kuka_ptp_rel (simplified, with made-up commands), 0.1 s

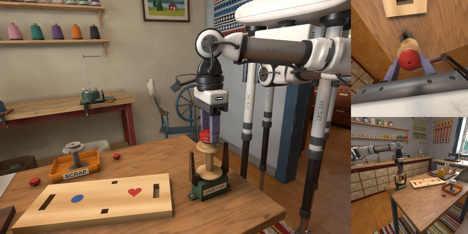R joints -55 97 79 108 80 99 -22, 709 5 186, 0 0 -100, -53 -85 0, 51. Torso joints 640. Base. Camera 1096 281 385, -66 -69 -30, -71 70 -5

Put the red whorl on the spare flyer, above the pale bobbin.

PTP_REL {A1 -0.08, A2 1.06, A3 0.36, A4 -0.21, A5 -0.88, A6 -0.63, A7 11.50}
GRIP(43.0)
SET_torso({t1 -3.2})
